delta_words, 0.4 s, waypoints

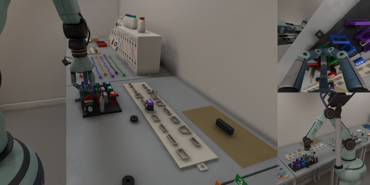R -219 341 716, 5 100 -3, 83 -3 56, 3, tips 0 -8 146, 7 3 146, -11 6 147. Base. Camera 393, 1 43 90, 100 -3 0

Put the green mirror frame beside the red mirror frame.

R up 2 open 7t500496501i504502500m496503500
